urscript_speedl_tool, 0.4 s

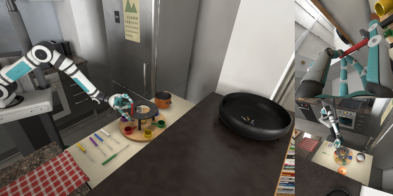R -105 589 811, 91 -6 -41, 41 -4 91, 11, tips 0 -14 147, 95 -31 143, 7 11 145, -8 11 146, -91 -29 144. Base. Camera 809, 0 55 83, 100 0 0

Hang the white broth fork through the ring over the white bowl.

speedl(in_tool([-0.024, 0.003, 0.002, 0.00, 0.00, 0.00]), a=5)
rq_move(195)
set_thumb([0.000, -0.023, 0.000])
set_index([0.026, -0.006, -0.021])
set_middle([0.020, 0.024, 0.002])
set_ring([-0.014, 0.021, 0.000])
set_little([-0.035, -0.013, -0.027])
set_base([0.000, 0.000, 0.000])
